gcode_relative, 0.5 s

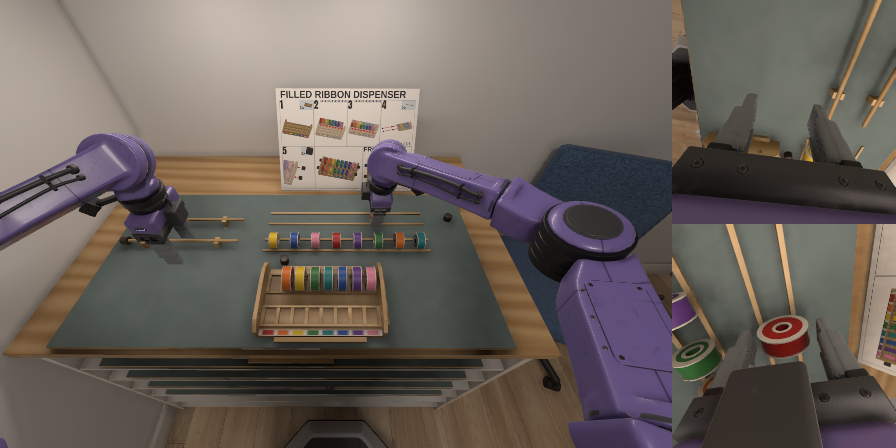R 659 -108 54, 26 0 -97, 97 0 26, 69. L 467 323 145, 0 0 -100, 100 0 0, 57. Base. Camera 129 0 594, 66 0 -75, 0 -100 0

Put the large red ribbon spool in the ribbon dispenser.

T1 G91 G1 X1.0 Y-0.2 Z-3.8
